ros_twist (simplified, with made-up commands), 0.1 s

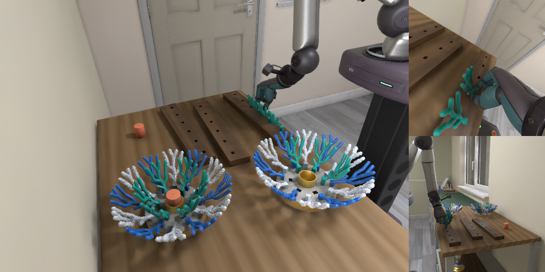R 363 -182 45, 22 1 -98, 5 -100 0, 0, tips 15 36 124, 16 57 125, 7 44 68, -10 40 60, -21 40 54. Base. Camera 810 531 508, -25 -78 -57, -94 34 -6

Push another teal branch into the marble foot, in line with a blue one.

twist: {linear: {x: 0.000, y: 0.000, z: 0.004}, angular: {x: 0.00, y: 0.00, z: 0.00}}
gripper: {position: 0.000}
thumb: {thumb_x: 0.000, thumb_y: 0.000, thumb_z: 0.000}
index: {index_x: 0.000, index_y: 0.000, index_z: 0.000}
middle: {middle_x: 0.000, middle_y: 0.000, middle_z: 0.000}
ring: {ring_x: 0.000, ring_y: 0.000, ring_z: 0.000}
little: {little_x: 0.000, little_y: 0.000, little_z: 0.000}
cmd_vel: {linear: {x: 0.000, y: 0.000}, angular: {z: 0.00}}
